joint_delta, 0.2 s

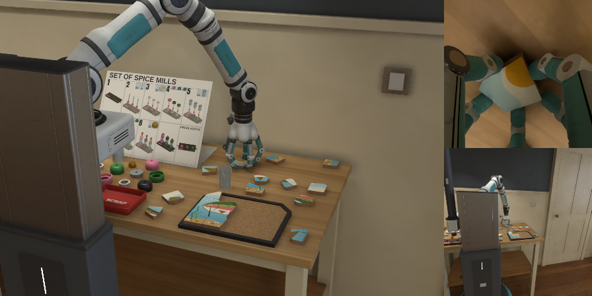R joints 34 50 97 -1 33 65, 514 -308 17, 0 -1 -100, -14 -99 1, 51, tips 0 -38 146, 29 -9 146, 20 28 145, -17 23 146, -35 -11 146. Torso joints 783. Base. Camera -1044 -850 781, 85 34 -40, 37 -93 -1

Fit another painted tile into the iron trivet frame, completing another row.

R500482506500511500485t500509497i490503496m494492497r508490495l511504496 B500500500
